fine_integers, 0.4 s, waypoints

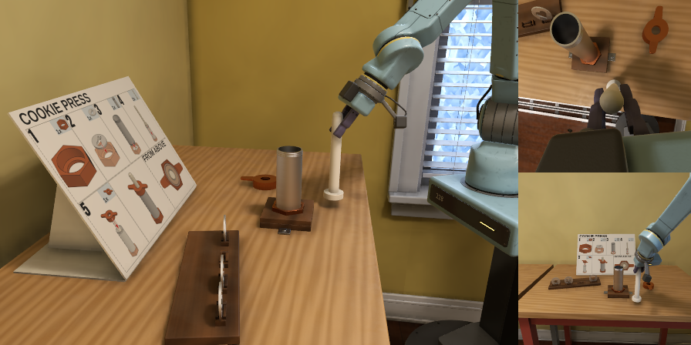R 541 76 1032, 56 -7 -82, -13 -99 0, 21. Base. Camera 918 922 1256, -23 -92 -33, -97 24 0
54064,7622,103181,29597,-1876,9227,2054,0,0,0

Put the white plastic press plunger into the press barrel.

60242,10377,117923,29821,-3792,6840,0,6,12,1
